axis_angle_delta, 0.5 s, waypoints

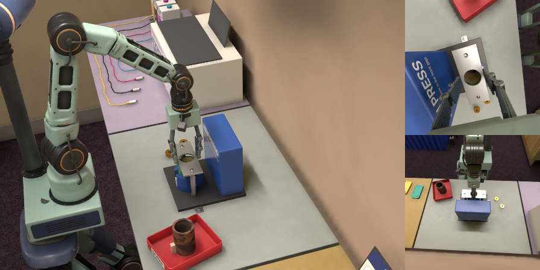R 393 26 139, 0 0 -100, -100 1 0, 62. Base. Camera 110 -1371 1279, 19 78 -60, 96 -27 -5

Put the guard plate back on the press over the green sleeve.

position: 0.0 0.0 -1.2; gripper: 5.2
base: 0.0 0.0 0.0
